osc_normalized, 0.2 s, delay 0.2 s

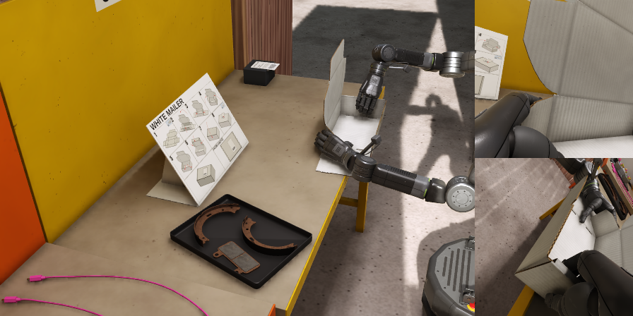R 574 -144 833, 21 -8 -98, -2 100 -9, 5, tips 16 49 123, 21 67 124, 4 71 123, -12 74 122, -28 76 109. L 641 130 825, 29 -86 -42, -85 -3 -52, 89, tips 37 4 124, 21 -100 125, 4 -101 125, -12 -101 122, -28 -101 104. Base. Camera 262 1813 1810, 35 -78 -52, -92 -39 -5

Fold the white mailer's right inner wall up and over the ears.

[0.004, -0.023, -0.001, 0.000, 0.000, 0.000, 1.00, 0.000, 0.000, 0.000, 0.000, 0.000, 0.000, 0.000, 0.000, 0.000, 0.000, 0.010, 0.002, 0.000, 0.000, 0.000, 0.033, 0.047, 0.117, 0.017, 0.095, 0.006, -1.00, 0.000, 0.000, 0.000, 0.000, 0.000, 0.000, 0.000, 0.000, 0.000, 0.000, 0.000, 0.000, 0.000, 0.000, 0.000, -0.001, 0.001, 0.002]
